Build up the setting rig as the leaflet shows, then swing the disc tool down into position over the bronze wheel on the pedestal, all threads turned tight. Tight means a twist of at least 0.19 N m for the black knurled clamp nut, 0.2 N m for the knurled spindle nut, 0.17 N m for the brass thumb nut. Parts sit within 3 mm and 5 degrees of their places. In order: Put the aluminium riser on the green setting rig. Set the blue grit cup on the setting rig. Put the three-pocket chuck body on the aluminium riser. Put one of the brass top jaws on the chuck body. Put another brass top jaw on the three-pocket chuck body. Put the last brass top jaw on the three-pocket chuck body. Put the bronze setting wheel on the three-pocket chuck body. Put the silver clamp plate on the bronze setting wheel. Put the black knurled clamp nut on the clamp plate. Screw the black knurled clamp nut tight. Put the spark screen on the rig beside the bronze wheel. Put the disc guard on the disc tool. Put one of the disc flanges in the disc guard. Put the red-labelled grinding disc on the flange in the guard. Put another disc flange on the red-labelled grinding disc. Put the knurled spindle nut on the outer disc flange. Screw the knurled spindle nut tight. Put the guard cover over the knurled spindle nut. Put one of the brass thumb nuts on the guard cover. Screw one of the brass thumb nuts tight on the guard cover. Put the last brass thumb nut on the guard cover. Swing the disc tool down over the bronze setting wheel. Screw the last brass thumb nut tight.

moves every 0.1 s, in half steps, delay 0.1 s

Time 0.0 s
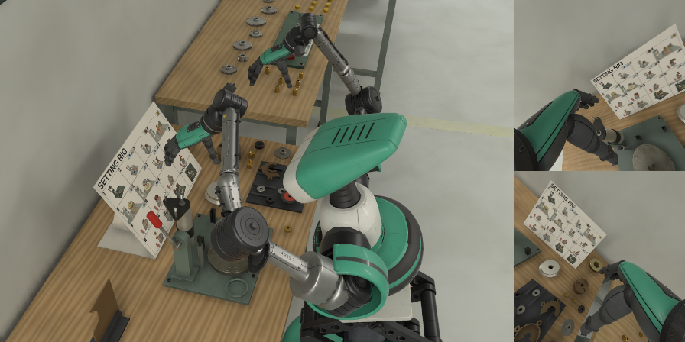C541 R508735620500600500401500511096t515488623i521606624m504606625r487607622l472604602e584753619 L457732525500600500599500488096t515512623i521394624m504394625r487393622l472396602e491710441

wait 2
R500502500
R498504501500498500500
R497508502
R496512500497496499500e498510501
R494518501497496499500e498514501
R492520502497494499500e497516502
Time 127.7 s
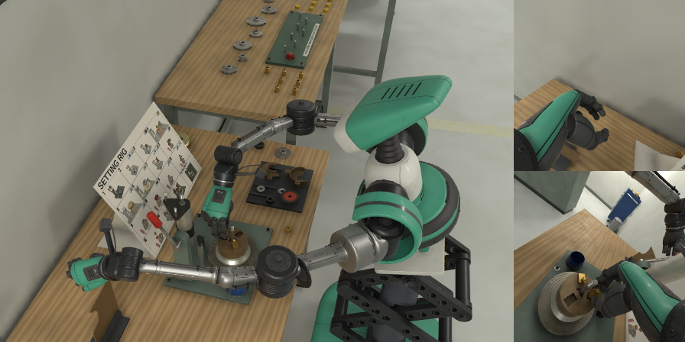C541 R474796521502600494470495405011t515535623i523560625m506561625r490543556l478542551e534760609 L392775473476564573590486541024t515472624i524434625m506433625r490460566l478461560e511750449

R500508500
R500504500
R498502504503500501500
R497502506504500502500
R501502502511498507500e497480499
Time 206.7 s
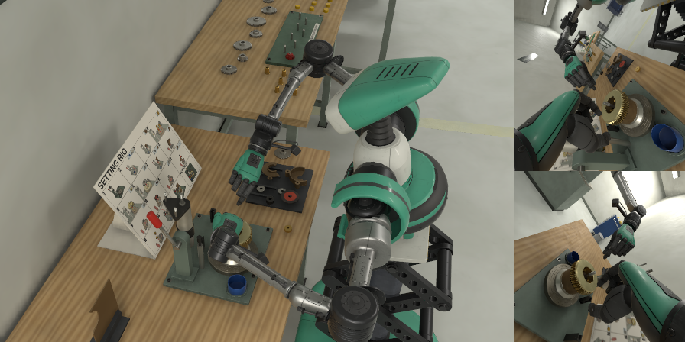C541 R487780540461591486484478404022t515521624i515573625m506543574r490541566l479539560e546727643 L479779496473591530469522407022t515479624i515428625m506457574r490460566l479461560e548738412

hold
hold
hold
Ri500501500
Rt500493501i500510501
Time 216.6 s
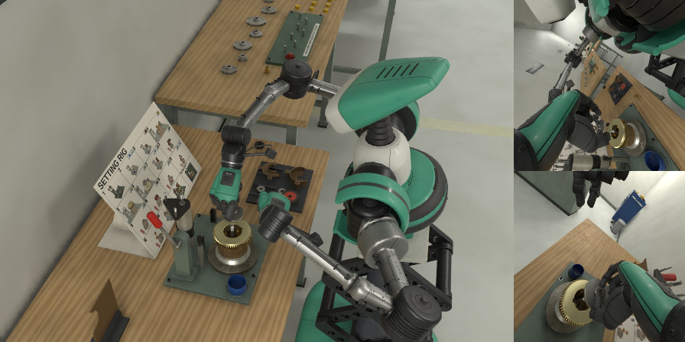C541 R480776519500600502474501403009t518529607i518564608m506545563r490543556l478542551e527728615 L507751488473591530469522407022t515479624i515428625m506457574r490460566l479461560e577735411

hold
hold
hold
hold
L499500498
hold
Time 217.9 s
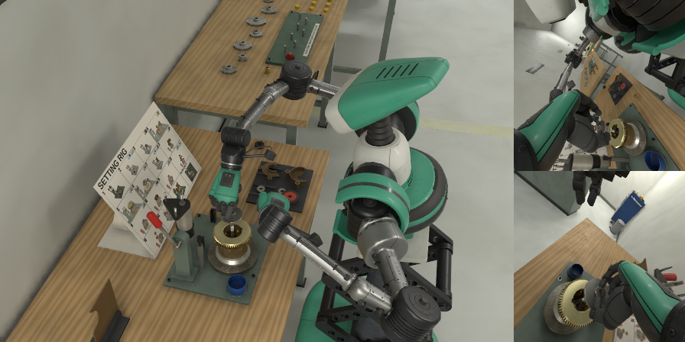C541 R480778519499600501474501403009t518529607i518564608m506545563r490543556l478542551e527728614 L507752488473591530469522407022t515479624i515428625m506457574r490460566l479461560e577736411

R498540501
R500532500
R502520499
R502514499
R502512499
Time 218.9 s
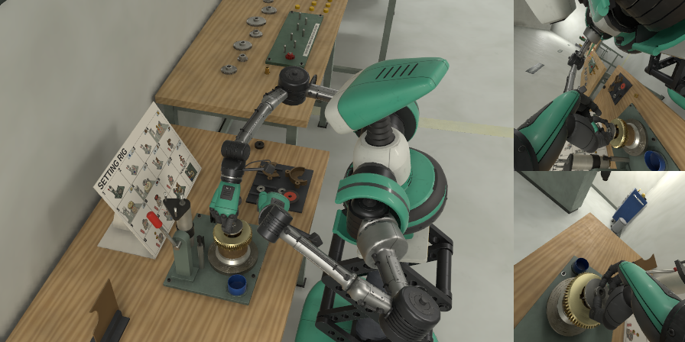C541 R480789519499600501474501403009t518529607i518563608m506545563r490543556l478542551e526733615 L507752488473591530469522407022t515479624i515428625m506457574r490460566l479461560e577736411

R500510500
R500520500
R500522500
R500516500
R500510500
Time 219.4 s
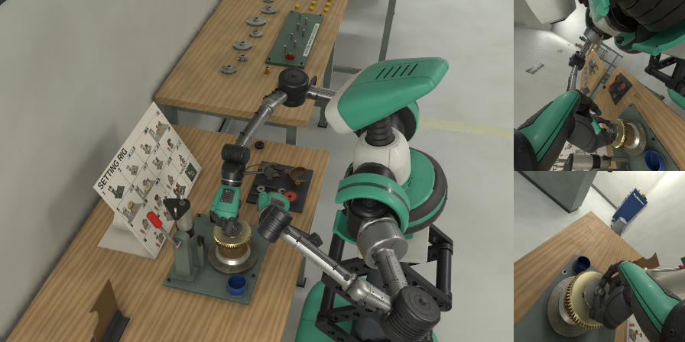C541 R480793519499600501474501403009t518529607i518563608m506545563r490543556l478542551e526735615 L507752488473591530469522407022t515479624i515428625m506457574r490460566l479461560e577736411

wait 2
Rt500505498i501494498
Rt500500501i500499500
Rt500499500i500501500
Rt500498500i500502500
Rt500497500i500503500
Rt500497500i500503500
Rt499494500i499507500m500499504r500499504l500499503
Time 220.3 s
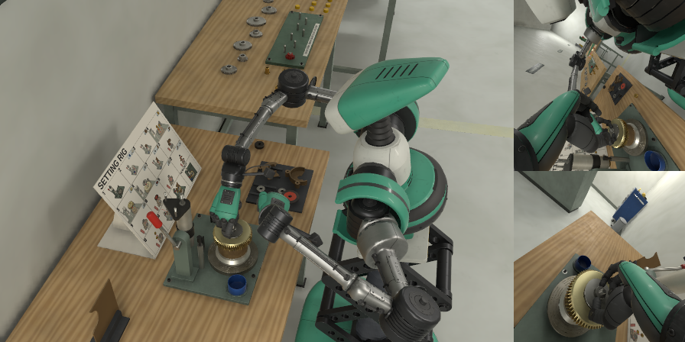C541 R480794519499600501474501403014t518526607i518566608m506545563r490543556l478542551e526736615 L507752488473591530469522407022t515479624i515428625m506457574r490460566l479461560e577736411

Rt498494500i498507500m500498507
Ri498506500m500499509r500498507l501498506
Rt499499500i499504500l500499504
R500496500t500502499i499501500m500501505r500499506l501499505
R500488500t500504499i500497499m500501502r500500503
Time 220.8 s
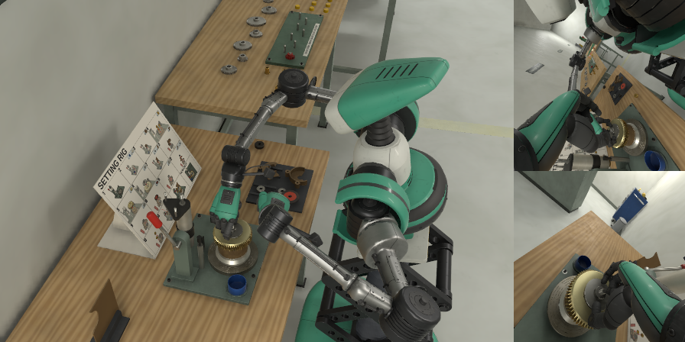C541 R480794519499600501474501403022t516521607i516573607m506543572r490541563l478540557e526736615 L507752488473591530469522407022t515479624i515428625m506457574r490460566l479461560e577736411

R500476500t501507498i501492498m500500498r500500499l501500500
R500468500t501509498i502490497r500500497l501500497
R502470499t501498501i500501501m500500501r500500501l500500501
Rt500495501m500500503r500500502l500500502
R500494500l500500502
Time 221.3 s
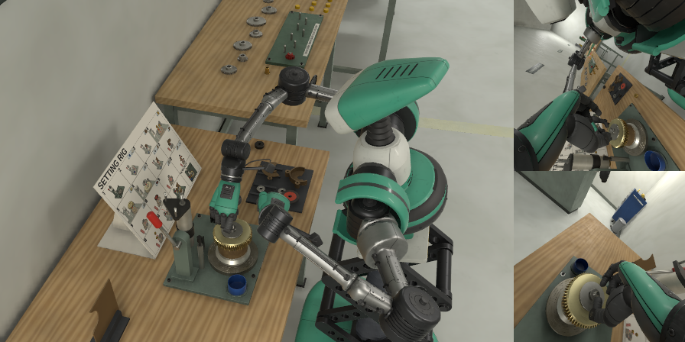C541 R480788519499600501474501403014t517527606i518567606m506543572r490540564l479539558e526734615 L507751488473591530469522407022t515479624i515428625m506457574r490460566l479461560e577736411

Rr500500501l500500501
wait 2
Rt500499503i499504506m500500504
Rt501490514i500514515m499503520
Rt502477518i502526517m499523542
Rt499472514i505527510m500555545
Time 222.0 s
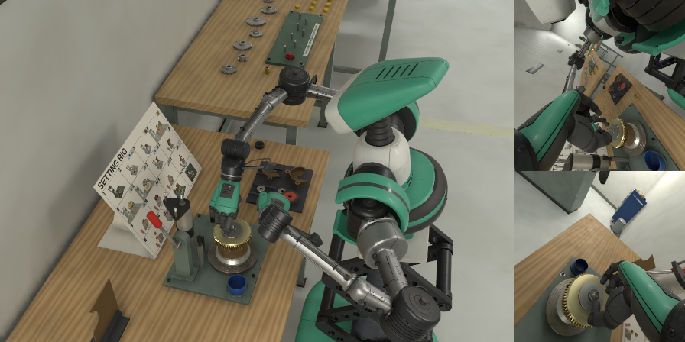C541 R480788519499600501474501403024t517520611i516577615m506543581r490540566l479539560e526734615 L507752488473591530469522407022t515479624i515428625m506457574r490460566l479461560e577736411

Rt499476504i506518502m501553529
Rt497488499i505505499m501535508
Rt498494498i503503499m501517499
Rm500509499
hold
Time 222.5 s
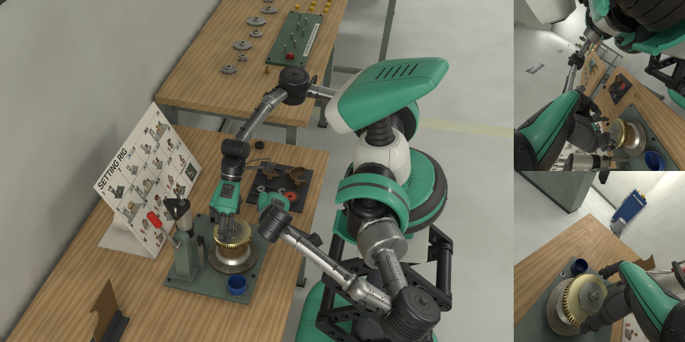C541 R480788519499600501474501403096t516490623i523601626m506601625r490540566l479539560e526734615 L507752488473591530469522407022t515479624i515428625m506457574r490460566l479461560e577736411

Rm500502500
hold
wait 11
R502468512t500511502i500495501m500494501e506482510
R505440529t500517502i500489501m500489501e514468524
R512432565500498500500t500517501i500489500m500488500e528468553
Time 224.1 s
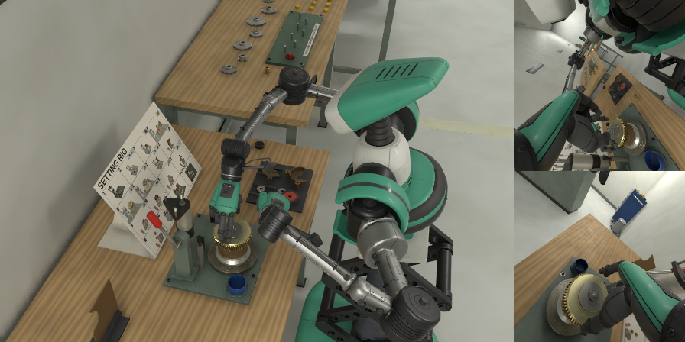C541 R480786520499600501474501403096t515490623i523603625m506605625r490540566l479539560e526733615 L507752488473591530469522407022t515479624i515428625m506457574r490460566l479461560e577736411

R518452600t500512500m500489500
R519476623t500511500i500493499m500489500
R519500630t500509500i500489500m500488500e560516593
R520516632i500488500m500488500e566520587
R519524630502500499500t500504500i500501500m500500499e572522581
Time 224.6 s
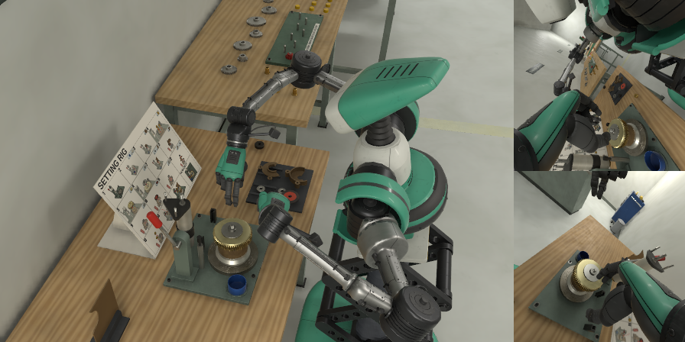C541 R484776544499600501475500403058t515513624i523586626m506586626r490540566l479539560e537730634 L507752488473591530469522407022t515479624i515428625m506457574r490460566l479461560e577736411

R520530629t500510499i500499500m500499499r500500498l500500498e577524574
R519534627t500499500i500499500m500499500r500499500l501500500e579528566
R519536627t500503500i500493500m500493500r500500499l500500499e577526555
R519540627t500495500i500499499m500499500r500500501l500500501e578526548
R518542625i500498500m500499500e576522540
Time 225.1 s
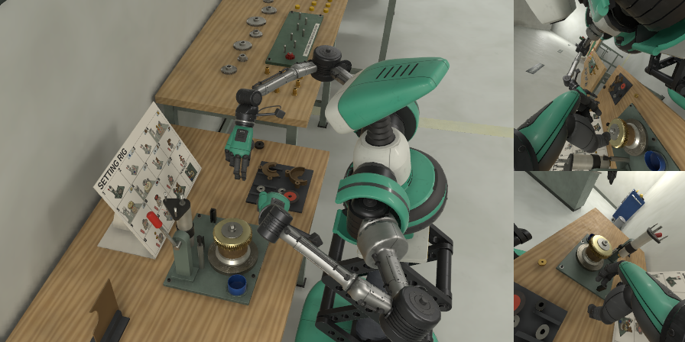C541 R489783576499600501475500403047t515518624i523580626m506580625r490540565l479539559e557736653 L507752488473591530469522407022t515479624i515428625m506457574r490460566l479461560e577736411

R519544623e568520530
R519544623m500499500e565518525
R517544624e557516518
R519546623e552514514
R518546621e543512510
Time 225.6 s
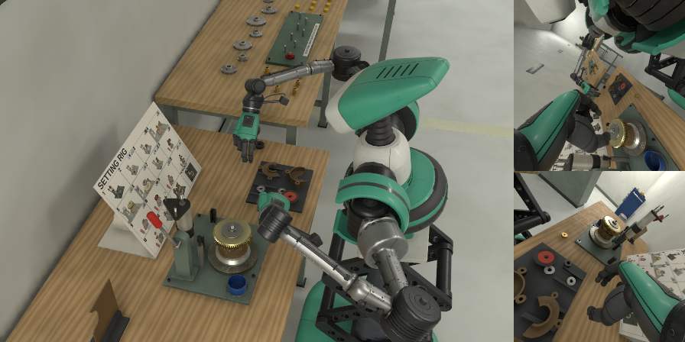C541 R495796610500600501475501403048t515515624i523578626m506579625r490540566l478539560e577742661 L507751488473591530469522407022t515479624i515428625m506457574r490460566l479461560e577736411

R518550621e534510508
R517550619
R517546610
R514542598
R513540580
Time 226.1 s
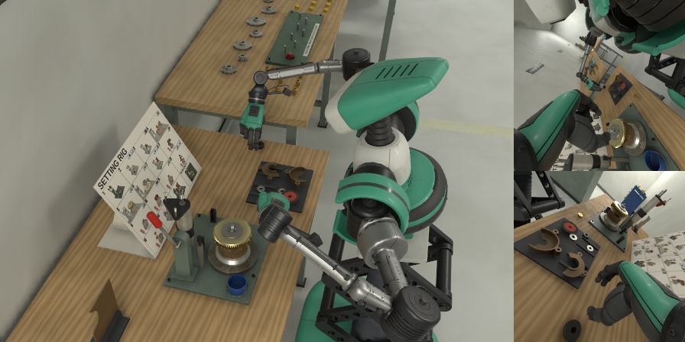C541 R499806637500600501475501403048t515515624i523578626m506579625r490540566l478539560e583745663 L507752488473591530469522407022t515479624i515428625m506457574r490460566l479461560e577736411

R511534563
R506520535
R501508513
hold
hold
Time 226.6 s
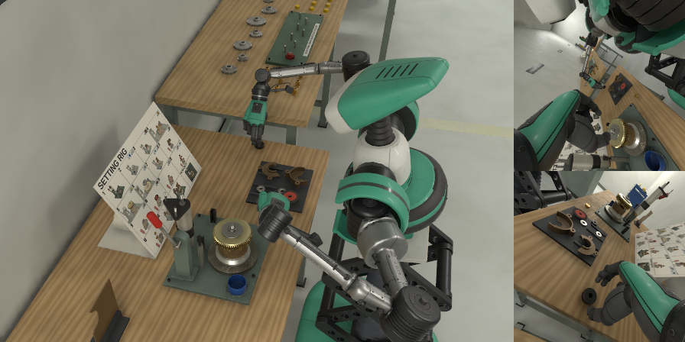C541 R501813651500600501475501403048t515515624i523578626m506579625r490540566l478539560e583747662 L507751488473591530469522407022t515479624i515428625m506457574r490460566l479461560e577736411

hold
R503516498499502498500
R505534497
R505540497
R502530499
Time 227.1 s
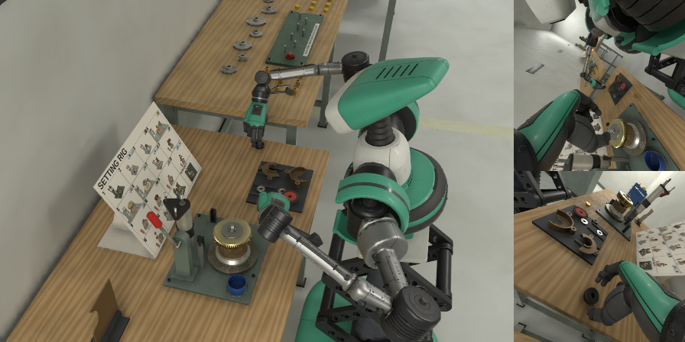C541 R502818650501600501474501403048t515515624i523578626m506579625r490540566l478539560e582748662 L507752488473591530469522407022t515479624i515428625m506457574r490460566l479461560e577736411

R500516500
R500506500
hold
Rt500503500i500497500m500497500
Rt500508500i500491500m500492500
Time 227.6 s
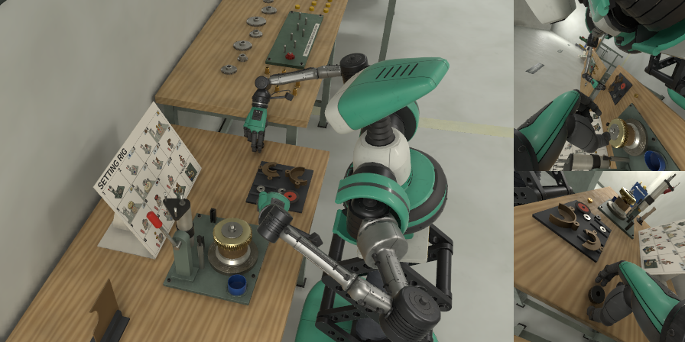C541 R502821650501600501474501403048t515515624i523578626m506579625r490540566l478539560e582749662 L507752488473591530469522407022t515479624i515428625m506457574r490460566l479461560e577736411

Rt500512500i500488500m500488500
Rt500510500i500494500m500490500
Rt500503500i500495500m500495500
Ri500497499m500499499
Rt501509498i499494498m500496498r500500498l501500498
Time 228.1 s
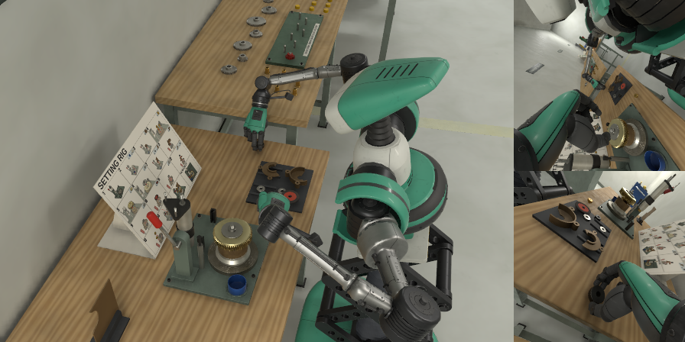C541 R502821650501600501474501403031t515522625i524568626m506569626r490540566l478539560e582749662 L507752488473591530469522407022t515479624i515428625m506457574r490460566l479461560e577736411

Rt501516496i499492498m500493497r500500497
Rt501517496i499492498l501500497
Rt501517496i499491498m500492498r500500497
Ri499490498r500500497l501500497
R500492500r500500497
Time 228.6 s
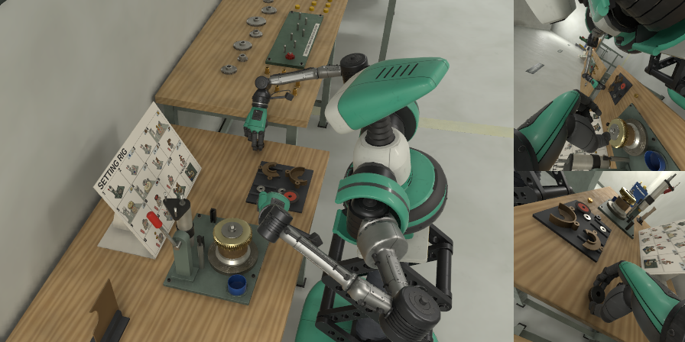C541 R502821650501600501474501403029t515524624i524567625m506569625r490540562l479539556e582749662 L507752488473591530469522407022t515479624i515428625m506457574r490460566l479461560e577736411

R500482500r500500497l500500498
R500472500m500492497r500500497l500500498
R500468500e504484502
R499478498r500501498l500501498
R500490500
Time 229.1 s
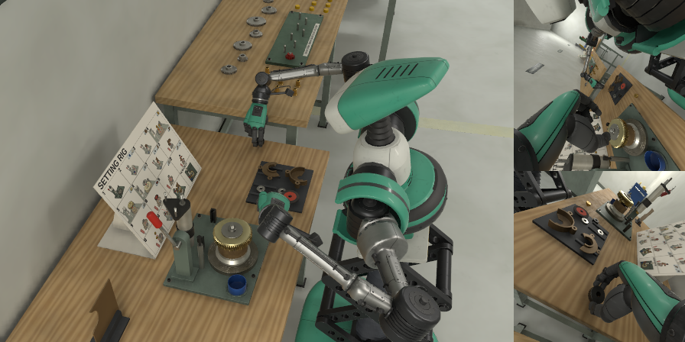C541 R502816651501600501474501403029t515524624i524567626m507568625r491540558l479539553e583747662 L507752488473591530469522407022t515479624i515428625m506457574r490460566l479461560e577736411

hold
Rr499501499l500501499
hold
R499488482500496500500 L494498485495494496500
R494472453500488500500t502518495r500501499l500501499 L483496462490482490500
R488458422499482503500 L471504436484474484500
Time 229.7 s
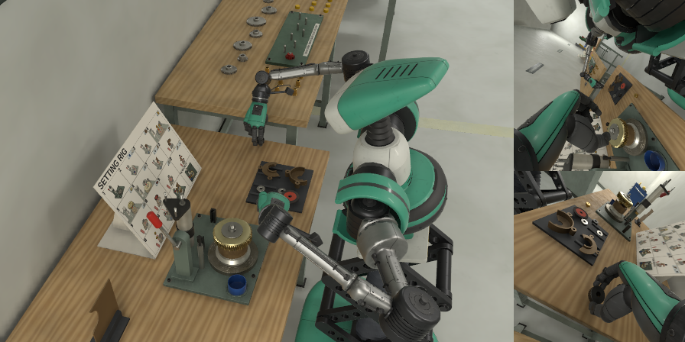C541 R502814648501600501476501403029t515524624i524567626m507568625r490541557l478541551e583746662 L506751486474592528472520406022t515479624i515428625m506457574r490460566l479461560e577736411

R485454400499480503500 L461516419482470480500
R483456390498480501500 L456530410481470479500
R483460385500480500500e463490491 L455538408484472479500
R483462385498480501500e455488489 L457540412485472478500
R483462385499480503500 L460540417485474478500
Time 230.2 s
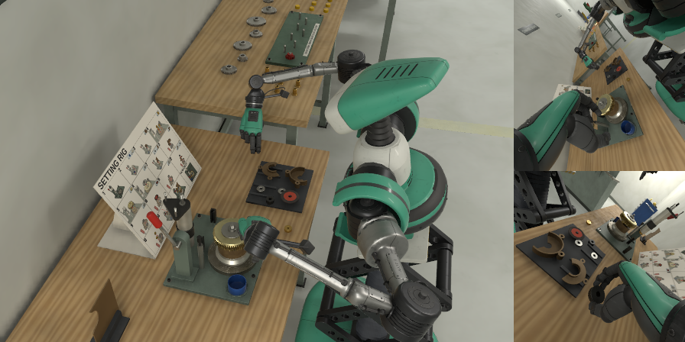C541 R498805625500600501492500400028t515524624i524567626m507568625r490542556l478542551e577745661 L498757467484598511496510401022t515479624i515428625m506457574r490460566l479461560e576732411

R485464384498480501500 L466540427486476480500
R482462384498482501500 L471538441491478484500
R483464385498482501500e432490470 L482530460493484488500
R485464384497482502500e432486465 L492514482
R485464384497482502500e432486461
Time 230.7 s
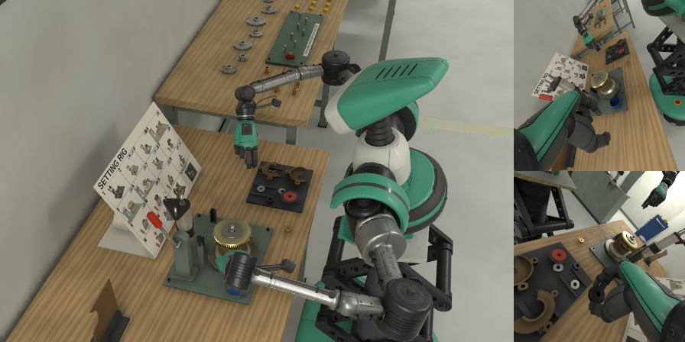C541 R493795593499600500510500401028t515524624i524567626m507568625r490542556l478542551e559742654 L490767449500600500518500402022t515479624i515428625m506457574r490460566l479461560e571730411

R483466385498484501500e430490454
R483466385498484501500e427490445 L500500500
R482466384498482501500e428488438
R484466383497482502500e431486431
R484468383498482501500e433488423
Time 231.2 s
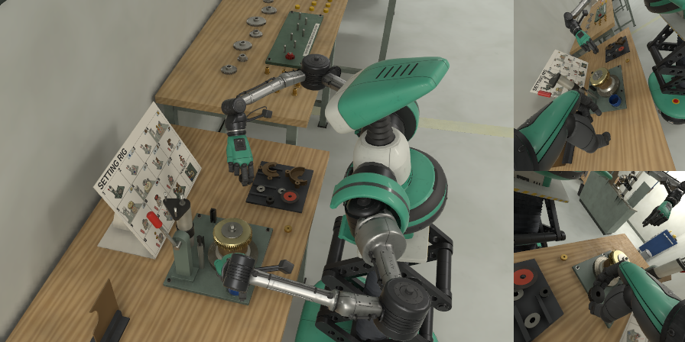C541 R489787567498600498524499403028t515524624i524567626m507568625r490542556l478542551e544739643 L490767449500600500518500402022t515479624i515428625m506457574r490460566l479461560e571730411

R483466385499482503500e438486416
R483468385498482501500e443488408
R483470385497482502500e449488402
R485472389497480502500e455490397
R485478400497482502500e463492399
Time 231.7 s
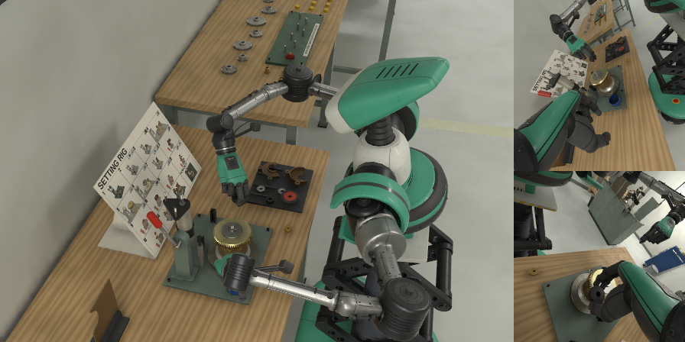C541 R484779537498600497539498408028t515524624i524567626m507568625r490542556l478542551e528736620 L490767449500600500518500402022t515479624i515428625m506457574r490460566l479461560e572730411

R488484417498484501500
R492490442499488503500t502517496r500501500
R496494472
R499498494
hold
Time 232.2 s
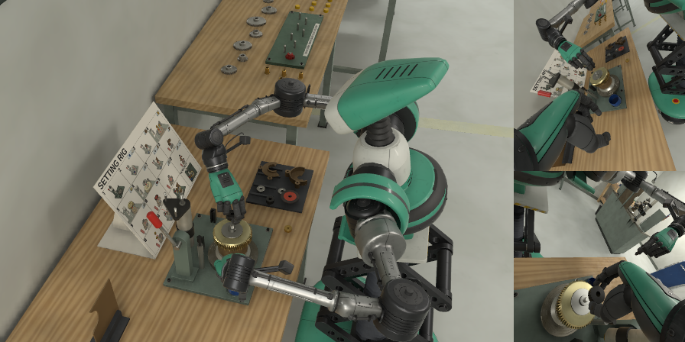C541 R481776519497600496550498413029t516524624i524567626m507568625r490543556l478542551e523735601 L490767449500600500518500402022t515479624i515428625m506457574r490460566l479461560e571730411

hold
hold
hold
R498508501500500496500
R497518502502500492500
R497524502503502489500
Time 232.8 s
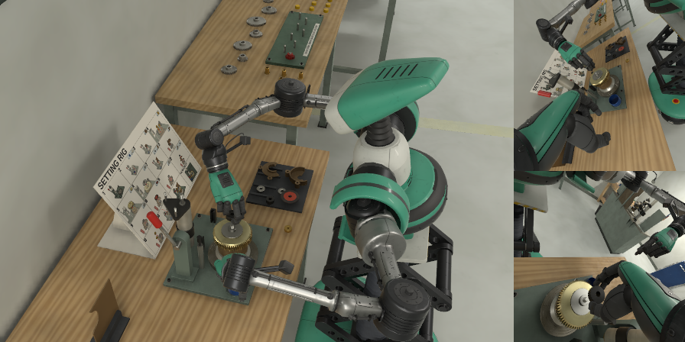C541 R481777519498600496550497413029t516524624i524567626m507568625r490543556l478542551e523736601 L490767449500600500518500402022t515479624i515428625m506457574r490460566l479461560e571730411

R497524499504502491500
R497522499503500494500
R498516501
R500514500
R503512501
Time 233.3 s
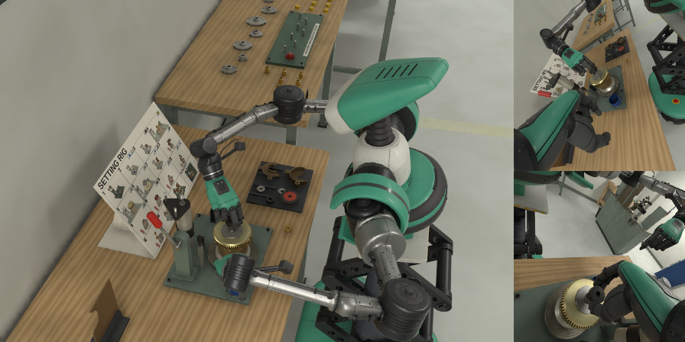C541 R480782519505600498549496413029t516524624i524567626m507568625r490543556l478542551e522739597 L490767449500600500518500402022t515479624i515428625m506457574r490460566l479461560e571730411

R502510499
R500508500
hold
hold
hold
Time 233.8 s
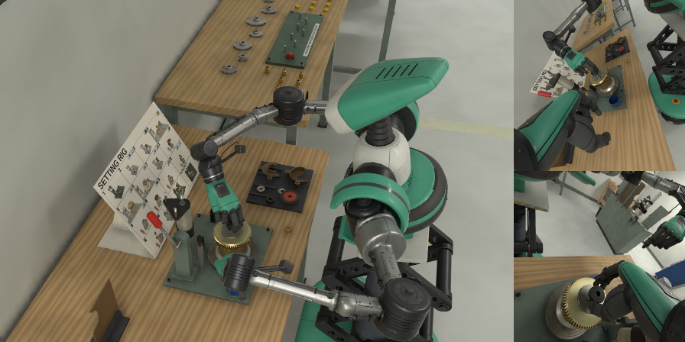C541 R481785519504600498549497413029t516524624i524567626m507568625r490543556l478542551e522740597 L490767449500600500518500402022t515479624i515428625m506457574r490460566l479461560e571730411

R500500500505546504500e511480556
R501500502508592509500t501518495i498490497m499491497
R502500503507610508500e527436595
R501500502502606503500
R500500500498600501500e529404532
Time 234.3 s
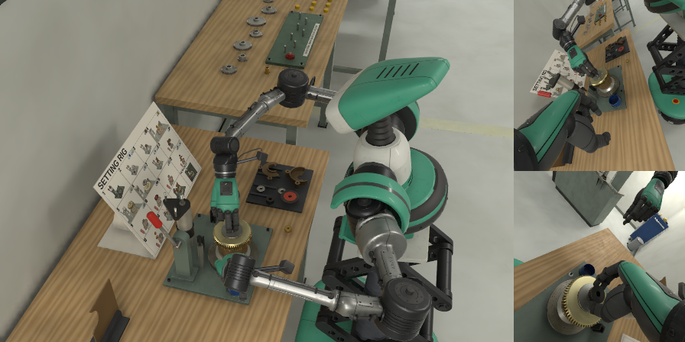C541 R481785520499600502495502400028t516524624i524567626m506568625r490543556l478542551e525733610 L491767449500600500518500402022t515479624i515428625m506457574r490460566l479461560e571730411

R501498502498592501500 L500498500
R501498502498586501500e533386472
R501500502500584500500
R501500502500584500500e518434451
R501498502500586500500e502476460
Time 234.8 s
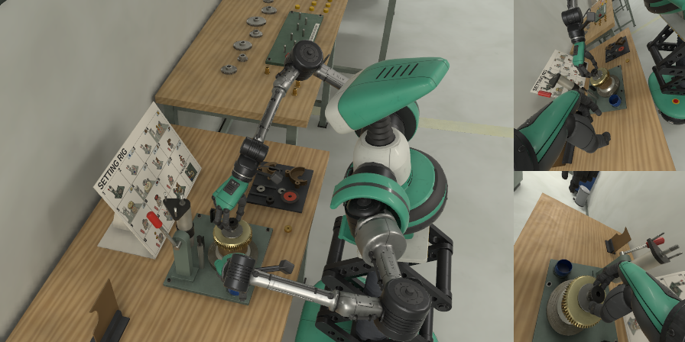C541 R480784519499600500421500438028t516524624i524567626m506568625r490543556l478542551e533705606 L490767449500600500518500402022t515479624i515428625m506457574r490460566l479461560e572730411

R501498502500596500500
R500496500500610500500e479520438
R499494498502620499500e461564439
R497492499500624500500e449606435 Le500502500
R500492500500602500500t501509498i499495499m500496499e462600437
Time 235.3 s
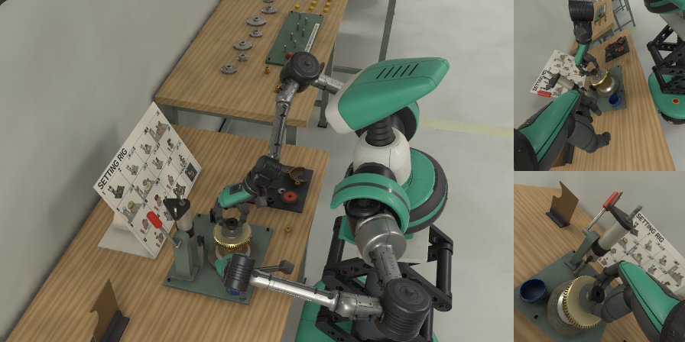C541 R480784519499600500402499517028t516524624i524567626m506568625r490543556l478542551e529710596 L490767449500600500518500402022t515479624i515428625m506457574r490460566l479461560e572730411

R500492500500560500500t501500500i500501500m500501500e480564461
R501492502502498499500t501500500e488550511
R501496502502434499500t501499500i500502500m500501500e492554571
R500498504500392500500t500499500i500502500m500502500e499556604
R500500504499376503500t500498500i500503500m500503500
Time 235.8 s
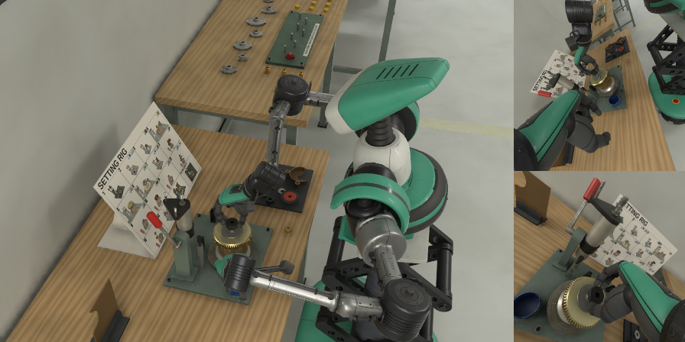C541 R480783519500600501401500514033t516521624i524569626m506570626r490543556l478542551e523730599 L490767449500600500518500402022t515479624i515428625m506457574r490460566l479461560e572730411

R500502504499374503500t500497500i500503500
R501502502500378500500
R501502502500384500500t500499500i500503500m500501500r500499502l500499501
R500500500498392501500t499501500r500498504l500499503e511532531
R500502500498396501500i500501500r500499503l501498506
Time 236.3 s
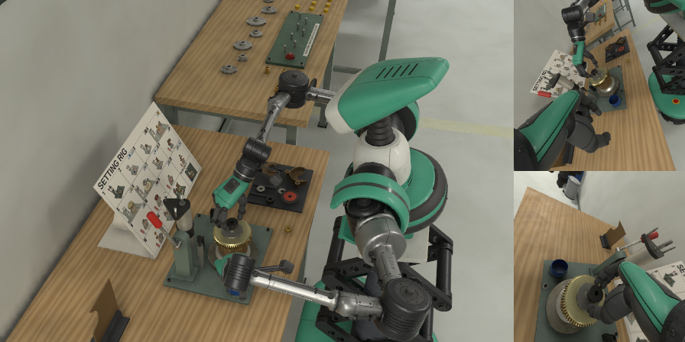C541 R480784520499600502437501422039t516519624i524574626m506573626r490542558l478541552e527739617 L490767449500600500518500402022t515479624i515428625m506457574r490460566l479461560e572730411

R500502500497396499500r500499506l500499504
R502502499497394499500
R499502498499390498500t500505500i500494500m501494500r500499506l501499504
R501502497499384498500l501499504e477510407
R502500496499396498500i500498499m500494499
